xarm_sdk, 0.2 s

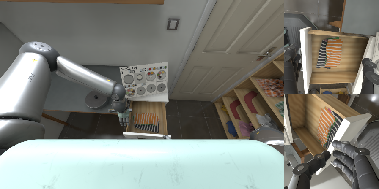R 218 -176 799, 56 37 -74, -65 -35 -68, 4, tips 0 -11 145, 23 10 147, 0 10 147, -23 10 147. L 367 116 922, 13 0 -99, 99 -3 13, 126, tips 0 76 145, 23 -74 147, 0 -74 147, -23 -74 146. Base. Head 0 58. Camera 122 -2 1594, 53 0 -85, 0 -100 0
right.set_servo_cartesian([218.0, -176.0, 799.3, -137.4, 2.5, -59.2])
right.set_gripper_position(25)
right.move_thumb(0.0, -11.4, 145.1)
right.move_index(23.0, 10.0, 146.7)
right.move_middle(0.0, 10.1, 146.7)
right.move_ring(-23.0, 9.7, 146.7)
left.set_servo_cartesian([366.7, 115.5, 922.0, 172.7, -0.3, 88.3])
left.set_gripper_position(850)
left.move_thumb(0.0, 76.2, 145.1)
left.move_index(23.0, -74.2, 146.7)
left.move_middle(0.0, -74.1, 146.6)
left.move_ring(-23.0, -73.8, 146.2)
base.move(0.0, 0.0, 0.0)
head.move(0.0, 58.0)

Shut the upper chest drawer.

right.set_servo_cartesian([201.9, -176.5, 764.5, -131.6, 2.7, -54.1])
right.set_gripper_position(27)
right.move_thumb(0.0, -11.8, 145.2)
right.move_index(23.0, 9.9, 146.9)
right.move_middle(0.0, 10.0, 146.8)
right.move_ring(-23.0, 10.3, 146.8)
left.set_servo_cartesian([367.5, 115.5, 921.7, 172.8, -0.3, 88.3])
left.move_thumb(0.0, 76.0, 145.1)
left.move_index(23.0, -73.6, 146.7)
left.move_middle(0.0, -73.5, 146.6)
left.move_ring(-23.0, -73.7, 146.3)
head.move(0.1, 58.0)
